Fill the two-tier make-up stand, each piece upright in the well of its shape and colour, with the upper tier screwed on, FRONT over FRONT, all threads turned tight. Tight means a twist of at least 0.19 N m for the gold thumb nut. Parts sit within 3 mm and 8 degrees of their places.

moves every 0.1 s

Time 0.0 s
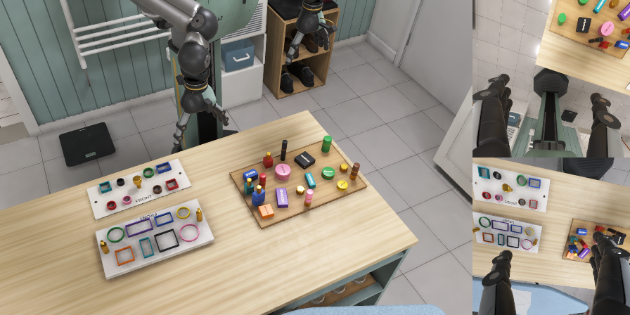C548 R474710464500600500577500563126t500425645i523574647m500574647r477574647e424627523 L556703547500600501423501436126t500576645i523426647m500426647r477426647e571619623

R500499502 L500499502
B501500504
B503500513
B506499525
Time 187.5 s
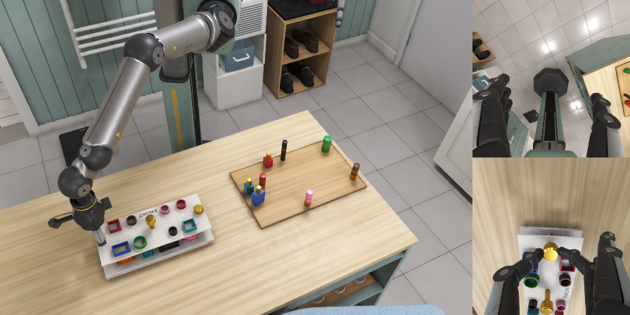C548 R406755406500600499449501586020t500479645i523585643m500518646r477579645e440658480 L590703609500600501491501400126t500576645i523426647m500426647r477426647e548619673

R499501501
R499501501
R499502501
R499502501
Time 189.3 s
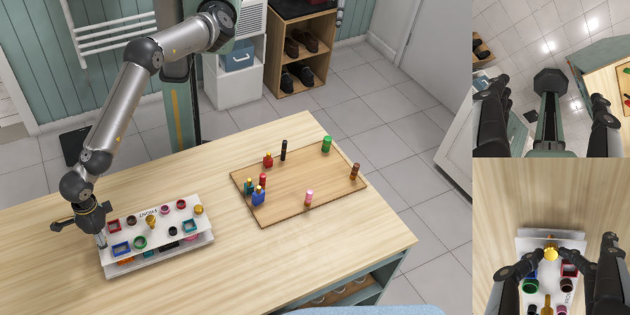C548 R406758406500600499449501586021t500480645i523586642m500518647r477588640e440661480 L590703609500600501491501400126t500576645i523426647m500426647r477426647e548619673

Ri500502499r500505496
Ri500502499r500502498
hold
hold
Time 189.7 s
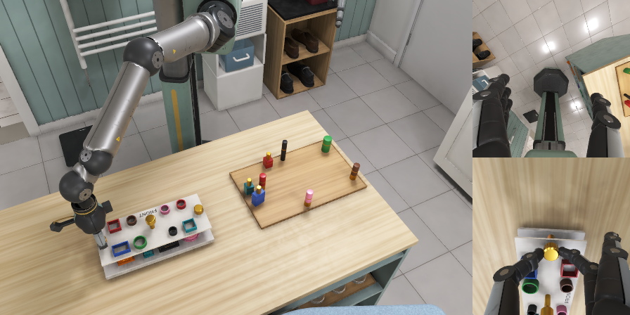C548 R406758406500600499449501586021t500480645i523588641m500518647r477589640e440661480 L590703609500600501491501400126t500576645i523426647m500426647r477426647e548619673

R499499502500523500500
R499499502500546500500
R500499502500554500500
R500499501500554499500
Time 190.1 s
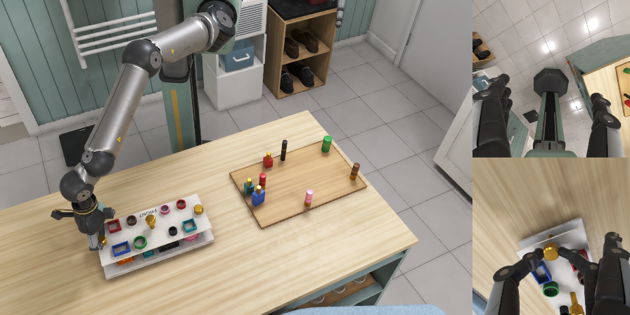C548 R406758406500600499502501600020t500480645i523589640m500518647r477587641e438663480 L590703609500600501491501400126t500576645i523426647m500426647r477426647e548619673

R500499501500555499500
R500499501501554500500
R500499501501554500500
R500499501500554500500e504521493
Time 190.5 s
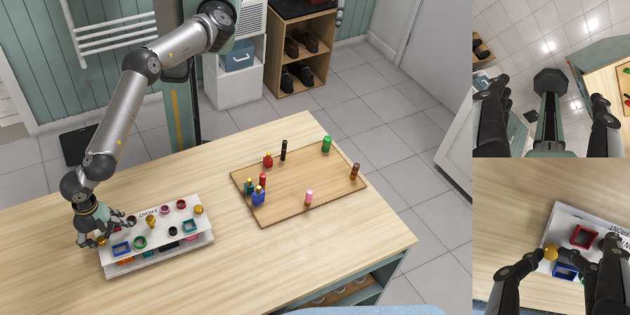C548 R406758406500600499575500566020t500480644i523589640m500518647r477587641e438669479 L590703609500600501491501400126t500576645i523426647m500426647r477426647e548619673

R500499501500555500500
R500499501501553499500
R501499501501553499500
R501499501500554500500e506511495
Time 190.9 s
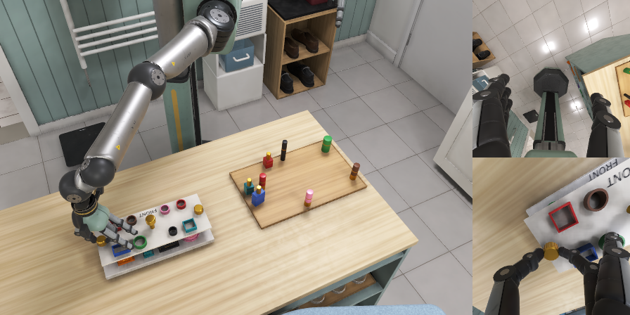C548 R406758406501600499599499487020t500480644i523589640m500518647r477587641e441678475 L590703609500600501491501400126t500576645i523426647m500426647r477426647e548619673

R501499501500553500500e501503498
R500499502501554500500e501499499
R500499501501554500500e501499498
R500499501500554500500e502502499
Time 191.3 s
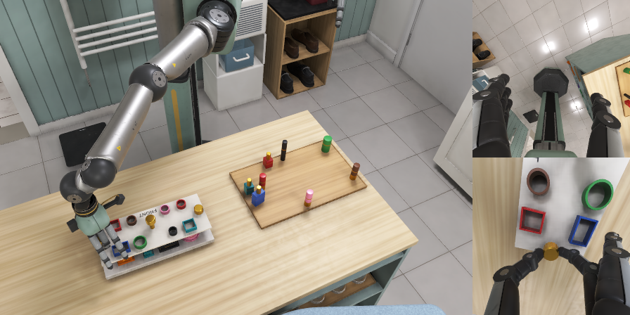C548 R406758406500600499558500418020t500479645i523589640m500517647r477587641e441678475 L590703609500600501491501400126t500576645i523426647m500426647r477426647e548619673

R500499501500554499500e501502499
R500499501500554499500e502501500
R500499501500554500500e502502499
R500499501500551500500e502502499
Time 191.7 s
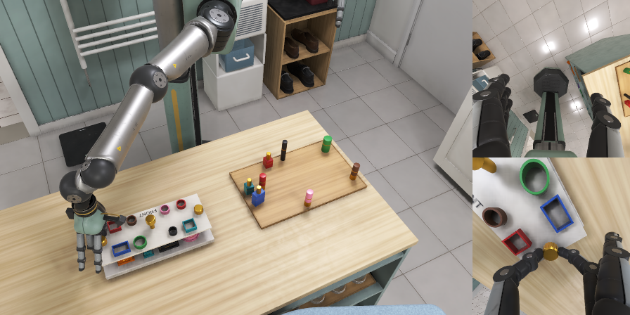C548 R406758406500600499479499402020t500479645i523589640m500517647r477587641e442678475 L590703609500600501491501400126t500576645i523426647m500426647r477426647e548619673

R501499501500532499500
hold
R501499501500501500500
hold
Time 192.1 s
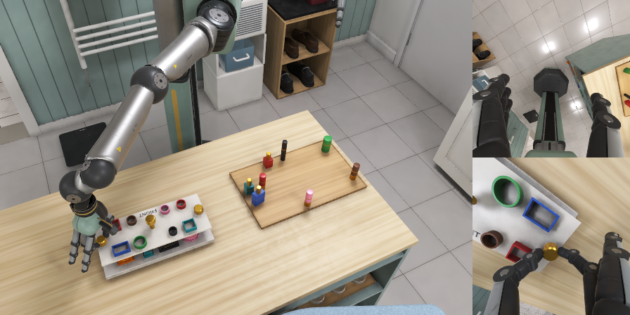C548 R406759406500600499452499412020t500479645i523589640m500517647r477587641e442679474 L590703609500600501491501400126t500576645i523426647m500426647r477426647e548619673

Rt500507498i500502499m500491497r500502499
Rt500502499i500501500m500497499r500501500
Rt500499500m500501500
Ri500499501
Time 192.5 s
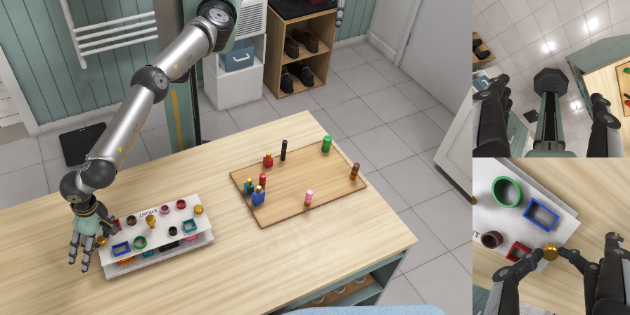C548 R406758406500600499452499412022t500478645i523589640m500518647r477588641e442679474 L590703609500600501491501400126t500576645i523426647m500426647r477426647e548619673

R500499501t500499500m500501500r500499500
Rt500499500r500500501
Rt500497500i500501500m500503500r500501499
Rt500496500m500504500
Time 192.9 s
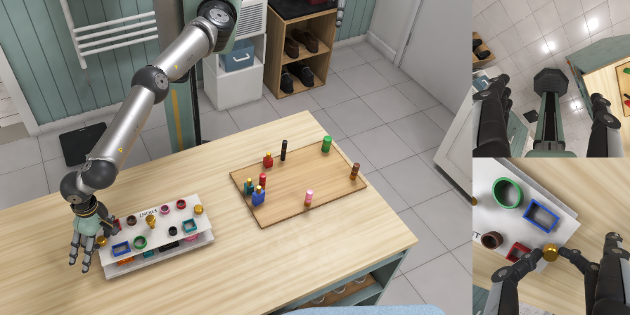C548 R406758405500600499453499412026t500476645i523590640m500520647r477587641e442679474 L590703609500600501491501400126t500576645i523426647m500426647r477426647e548619673

Rm500503500
Rt500499500i500505496m500503500r500506496
Ri500505496r500512492
Rt500501500i500511492r500511492
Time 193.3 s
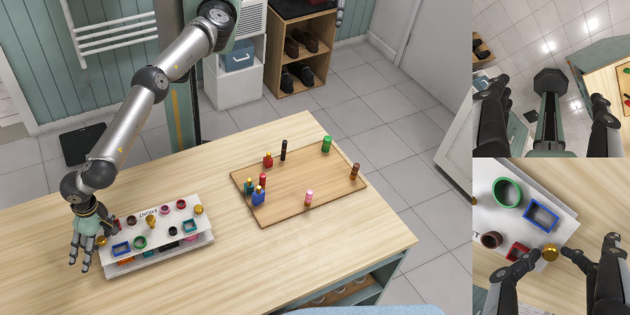C548 R406758405500600499453499412031t500474645i523590639m500523647r477590639e442679474 L590703609500600501491501400126t500576645i523426647m500426647r477426647e548619673

R499498503500497500500r500513490
R499498503500478500500i500508494
R499499502500458500500
R499499502500450500500i500504497r500506494
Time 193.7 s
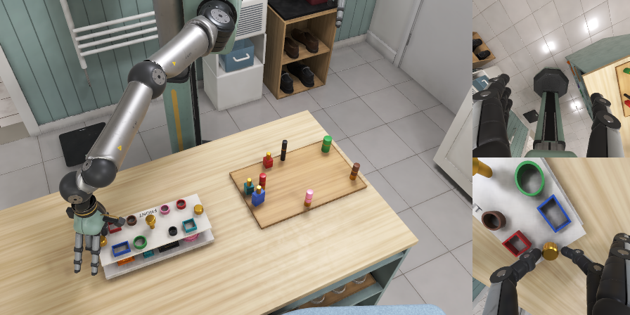C548 R406758405500600500494500400031t500475645i523598633m500524647r477599632e441676476 L590703609500600501491501400126t500576645i523426647m500426647r477426647e548619673

R500499502500448500500i500504496
R500499502499448500500i500504496r500504496
R499499502499448499500r500502498
R499499502500449499500i500502498
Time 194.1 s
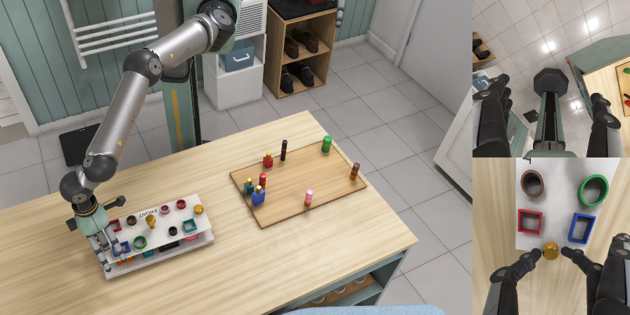C548 R406758406500600500568500427031t500475645i523598633m500524647r477599633e438668478 L590703609500600501491501400126t500576645i523426647m500426647r477426647e548619673

R499499502500448500500
R499499501499448500500r500502498
R499498501499447499500i500505495
R499498502499448499500i500506495
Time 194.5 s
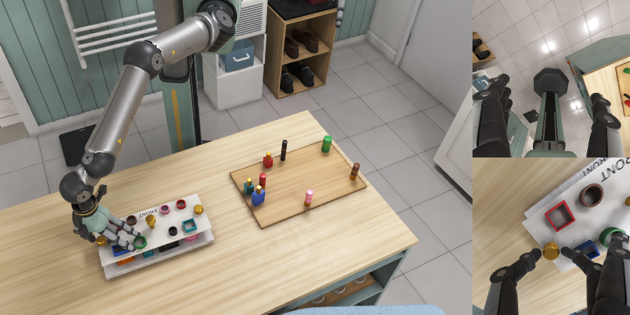C548 R406758406500600500600500498031t500475645i523597634m500524647r477597634e439663479 L590703609500600501491501400126t500576645i523426647m500426647r477426647e548619673

R499499501499449500500r500502498
R499500501499448500500
R499499501500448500500
R499499501500449500500r500504496
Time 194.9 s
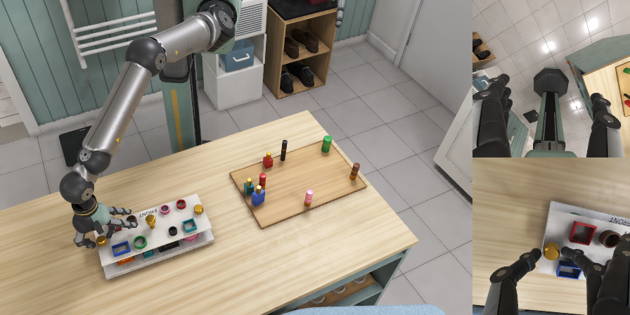C548 R406758406500600500571500571031t500475645i523602629m500524647r477595636e441660479 L590703609500600501491501400126t500576645i523426647m500426647r477426647e548619673

R499499501499448499500
R499499502499448499500
R499499502499448500500
R499499501500448500500
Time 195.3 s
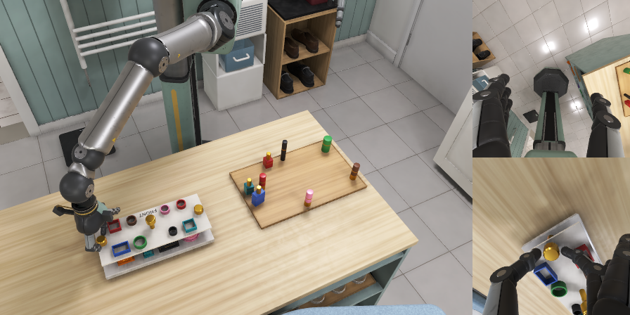C548 R406758406500600500498500600031t500475645i523603629m500524647r477595636e443660478 L590703609500600501491501400126t500576645i523426647m500426647r477426647e548619673

R500499501500448500500e498502500
R500499501499448499500
R500498502500445499500
R499498502500446500500e500502499
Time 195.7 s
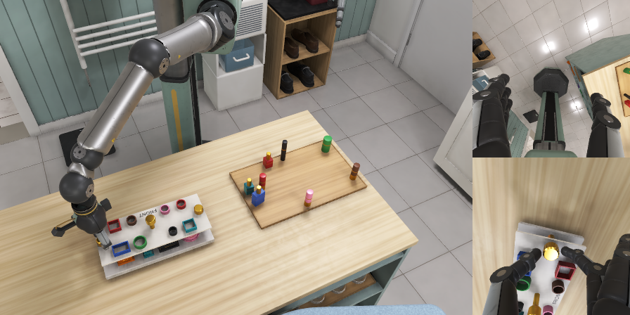C548 R406758406500600500427500568031t500475645i523603629m500524647r477595636e444660478 L590703609500600501491501400126t500576645i523426647m500426647r477426647e548619673

R499499501499448500500
R499499501499448499500e499502500
R499499501500447500500
R499499501500448500500e500502500
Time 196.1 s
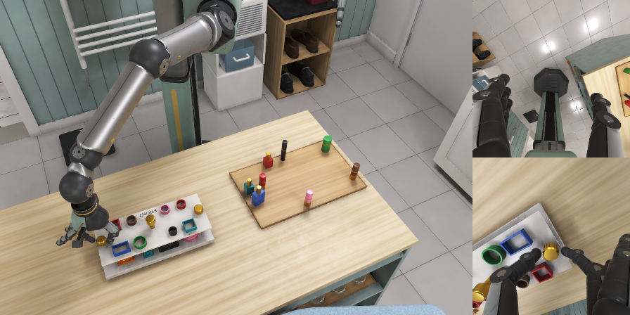C548 R406758406500600500400500494031t500475645i523603629m500524647r477595636e444661478 L590703609500600501491501400126t500576645i523426647m500426647r477426647e548619673

R500499502500451500500
R500499502500470499500
R499499502500489500500
hold
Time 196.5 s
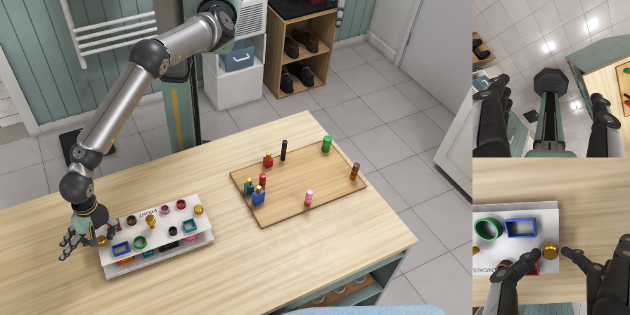C548 R406758406500600500409500458031t500475645i523603629m500524647r477595636e444661478 L590703609500600501491501400126t500576645i523426647m500426647r477426647e548619673

hold
Rt500504500i500502498m500497500r500502498
Rt500503501
Rt500503501m500498501r500502498
Rt500504501i500502498m500498501r500502498
Rt500505500m500498500r500502498
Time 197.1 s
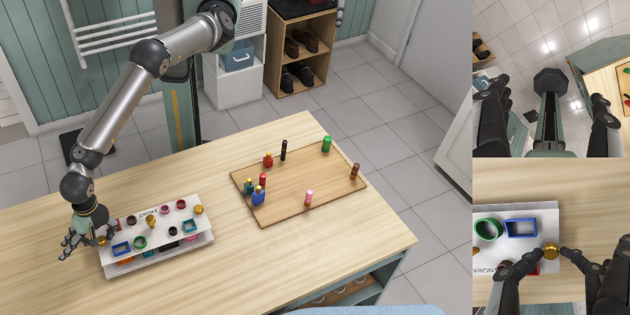C548 R406758406500600500409500459026t500478646i523603629m500521648r477592638e444661478 L590703609500600501491501400126t500576645i523426647m500426647r477426647e548619673

Rt500505500m500496500r500502498
Rt500505500m500496500r500502498
Rt500506500r500502498
Rt500507499m500496499r500502498
Rt500508498m500495499r500502499
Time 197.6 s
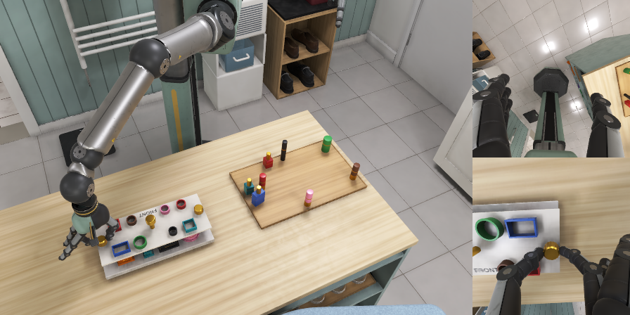C548 R406758406500600500409500459022t500480647i523604628m500520648r477588641e444661478 L590703609500600501491501400126t500576645i523426647m500426647r477426647e548619673

Rt500510496
Rt500510496r500502499
R498499501500504500500t500510496r500502499
R498499500500522500500
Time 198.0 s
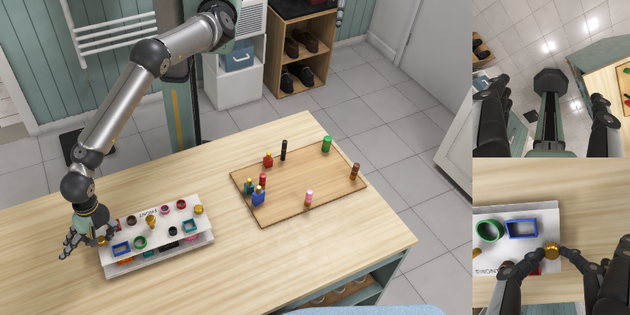C548 R406758406500600500406500465021t500481646i523604628m500520649r477590640e444661478 L590703609500600501491501400126t500576645i523426647m500426647r477426647e548619673

R498499500499542500500
R498499501499552500500
R498499501500553500500
R498499501501553500500
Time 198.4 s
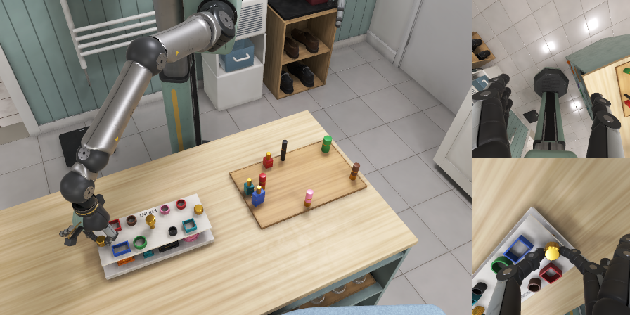C548 R406758406500600500408501539020t500482646i523604628m500520649r477589640e442660479 L590703609500600501491501400126t500576645i523426647m500426647r477426647e548619673

R498499501501553500500e493509501
R498499501500554500500
R499499502500554501500
R499499502501553501500
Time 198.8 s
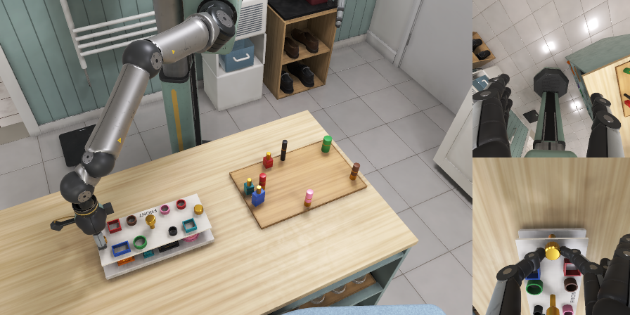C548 R406758405500600499465501594020t500482646i523604628m500520649r477589640e439663479 L590703609500600501491501400126t500576645i523426647m500426647r477426647e548619673

R499499502501553500500
R499499502500552500500
R499499502500553500500e501518495
R500499502501553500500
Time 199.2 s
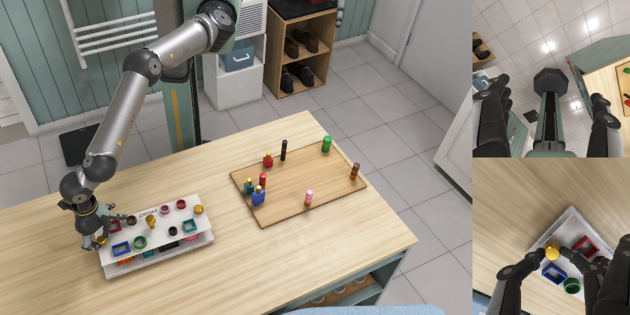C548 R406758405500600499544501590020t500482646i523604628m500521649r477589640e438668478 L590703609500600501491501400126t500576645i523426647m500426647r477426647e548619673

R500499502501552500500
R501499502500551500500
R501499502500552500500
R501499502501552500500
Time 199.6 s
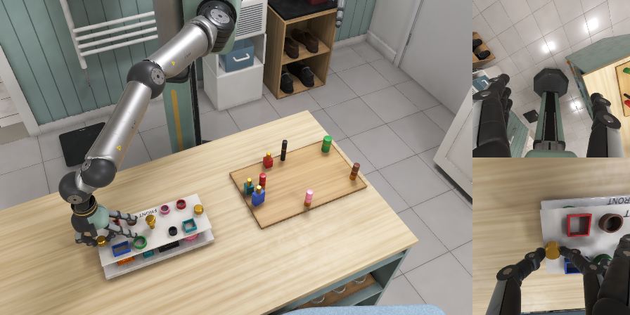C548 R405759405500600500595500531020t500483646i523604628m500520649r477589640e440676476 L590703609500600501491501400126t500576645i523426647m500426647r477426647e548619673

R501499502501552500500e510514493
R502499502500552500500e504507497
R502499502500552500500e503503499
R502499502500552500500e501501499
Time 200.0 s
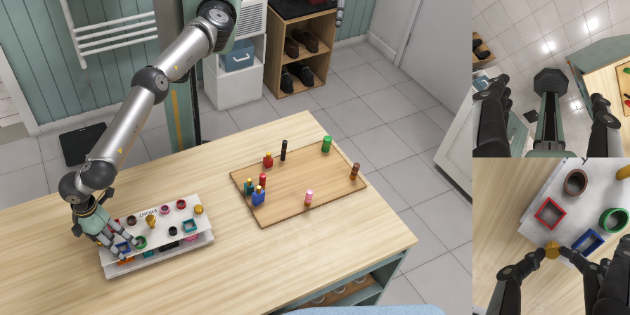C548 R405759406500600500588500452020t500482646i523604628m500520649r477589640e443679474 L590703609500600501491501400126t500576645i523426647m500426647r477426647e548619673

R502499501500551500500e500500499
R502499501500551499500e500500500
R502499501500551499500e500501499
R502499500500552500500e502501499
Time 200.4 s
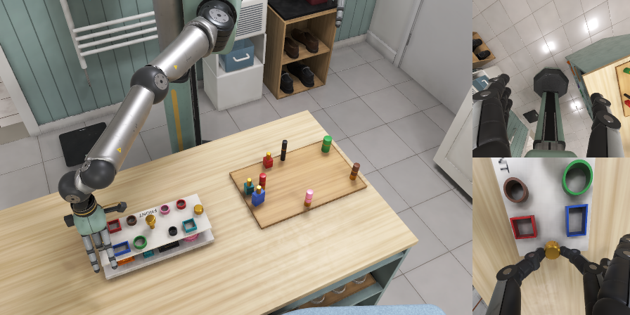C548 R405759406500600500527500404020t500482646i523604628m500520649r477589640e442679474 L590703609500600501491501400126t500576645i523426647m500426647r477426647e548619673

R502499499500552500500e502501499
R502499500500552500500e502500500
R502499500500548500500t500508498r500502499e502500500
R501499499500529500500
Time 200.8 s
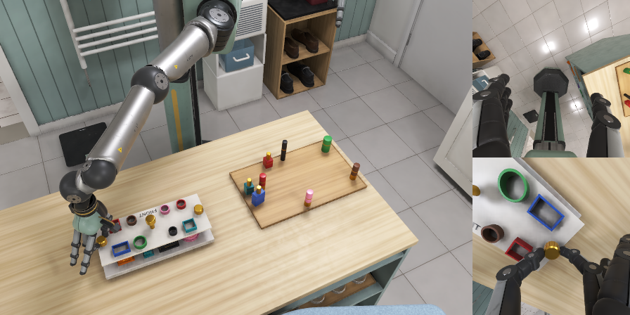C548 R405759406500600500455500411020t500481646i523604628m500519649r477589640e442679474 L590703609500600501491501400126t500576645i523426647m500426647r477426647e548619673

R501499499
R501499499499501500500t500508497m500496499r500502499
hold
Rr500502498
